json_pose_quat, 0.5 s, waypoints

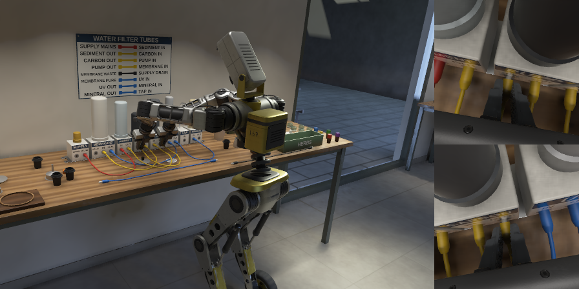R 591 49 40, 48 -8 -87, -18 -98 0, 13. L 617 183 40, 49 -9 -87, -18 -98 0, 13. Base. Camera -1008 1351 727, 64 -70 -31, -72 -69 7
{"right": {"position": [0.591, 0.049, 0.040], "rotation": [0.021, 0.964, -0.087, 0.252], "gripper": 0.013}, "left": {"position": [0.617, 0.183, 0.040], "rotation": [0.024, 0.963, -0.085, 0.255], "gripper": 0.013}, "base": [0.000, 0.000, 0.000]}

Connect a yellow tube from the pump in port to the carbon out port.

{"right": {"position": [0.617, 0.035, 0.042], "rotation": [0.027, 0.957, -0.094, 0.272], "gripper": 0.000}, "left": {"position": [0.639, 0.180, 0.042], "rotation": [0.024, 0.958, -0.086, 0.272], "gripper": 0.000}}
